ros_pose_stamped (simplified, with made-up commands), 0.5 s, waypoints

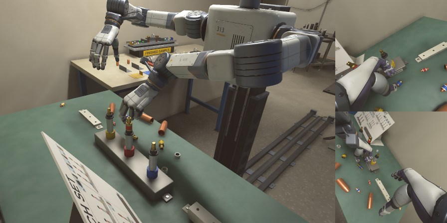R 465 -302 231, 0 0 -100, 86 50 0, 96, tips 15 -12 123, 21 106 124, 4 106 125, -13 107 122, -28 104 102. L 498 -98 91, 0 -21 -98, -100 -1 0, 29, tips 15 -25 124, 24 -69 125, 6 -68 126, -10 -41 66, -22 -39 60. Base. Camera 879 488 502, -60 -64 -48, -75 66 7
right_pose: {position: {x: 0.4654, y: -0.3019, z: 0.2312}, orientation: {x: -0.498, y: -0.867, z: 0.000, w: 0.001}}
right_gripper: {position: 0.0960}
right_thumb: {thumb_x: 0.0150, thumb_y: -0.0121, thumb_z: 0.1230}
right_index: {index_x: 0.0211, index_y: 0.1057, index_z: 0.1242}
right_middle: {middle_x: 0.0040, middle_y: 0.1064, middle_z: 0.1253}
right_ring: {ring_x: -0.0125, ring_y: 0.1068, ring_z: 0.1216}
right_little: {little_x: -0.0281, little_y: 0.1044, little_z: 0.1022}
left_pose: {position: {x: 0.4978, y: -0.0983, z: 0.0906}, orientation: {x: 0.707, y: -0.699, z: 0.075, w: 0.075}}
left_gripper: {position: 0.0289}
left_thumb: {thumb_x: 0.0152, thumb_y: -0.0246, thumb_z: 0.1239}
left_index: {index_x: 0.0240, index_y: -0.0686, index_z: 0.1253}
left_middle: {middle_x: 0.0060, middle_y: -0.0684, middle_z: 0.1256}
left_ring: {ring_x: -0.0098, ring_y: -0.0406, ring_z: 0.0660}
left_little: {little_x: -0.0217, little_y: -0.0386, little_z: 0.0597}
base: {forward: 0.0000, left: 0.0000, turn_left: 0.000}

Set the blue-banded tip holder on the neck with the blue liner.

right_pose: {position: {x: 0.4648, y: -0.3018, z: 0.2309}, orientation: {x: -0.498, y: -0.867, z: 0.000, w: 0.001}}
right_thumb: {thumb_x: 0.0149, thumb_y: -0.0120, thumb_z: 0.1231}
right_index: {index_x: 0.0211, index_y: 0.1056, index_z: 0.1243}
right_middle: {middle_x: 0.0039, middle_y: 0.1063, middle_z: 0.1253}
right_ring: {ring_x: -0.0126, ring_y: 0.1067, ring_z: 0.1216}
right_little: {little_x: -0.0282, little_y: 0.1043, little_z: 0.1022}
left_pose: {position: {x: 0.4983, y: -0.0982, z: 0.0310}, orientation: {x: 0.805, y: -0.580, z: 0.100, w: 0.073}}
left_gripper: {position: 0.0288}
left_thumb: {thumb_x: 0.0159, thumb_y: -0.0249, thumb_z: 0.1239}
left_index: {index_x: 0.0240, index_y: -0.0685, index_z: 0.1253}
left_middle: {middle_x: 0.0061, middle_y: -0.0689, middle_z: 0.1251}
left_ring: {ring_x: -0.0098, ring_y: -0.0406, ring_z: 0.0656}
left_little: {little_x: -0.0216, little_y: -0.0386, little_z: 0.0597}
base: {forward: -0.0001, left: 0.0000, turn_left: 0.000}
